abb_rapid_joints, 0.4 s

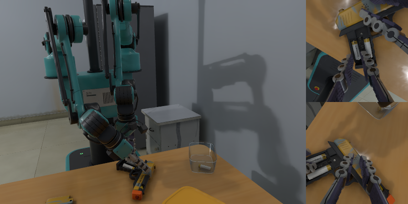R joints -9 83 155 38 88 -88, 597 72 50, -7 62 -78, 99 11 0, 18. L joints -16 70 164 -1 98 60, 500 46 57, -13 6 -99, 68 -72 -13, 19. Torso joints 26. Camera 1272 -140 483, -90 34 -26, 36 93 -3
T_ROB_R: MoveAbsJ [-9.1,82.8,154.6,38.4,88.4,-87.8], vmax, fine, tool0;
T_ROB_R: g_MoveTo 17.6;
T_ROB_L: MoveAbsJ [-16.3,69.7,163.7,-1.1,98.1,60.1], vmax, fine, tool0;
T_ROB_L: g_MoveTo 19.0;
Set_torso [25.6];

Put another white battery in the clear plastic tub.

T_ROB_R: MoveAbsJ [-9.3,83.4,154.9,37.8,88.0,-87.7], vmax, fine, tool0;
T_ROB_R: g_MoveTo 17.9;
T_ROB_L: MoveAbsJ [-16.5,72.6,165.6,-1.1,98.2,60.2], vmax, fine, tool0;
